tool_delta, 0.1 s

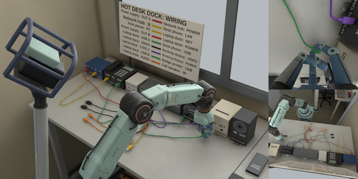R 250 1137 1206, 3 100 2, 91 -4 42, 22, tips 0 28 102, 13 6 147, -14 5 148. Base. Camera 1179, -4 58 81, 100 7 0

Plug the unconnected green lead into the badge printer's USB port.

R500503498500500488485i479498489m521497490 B500500500
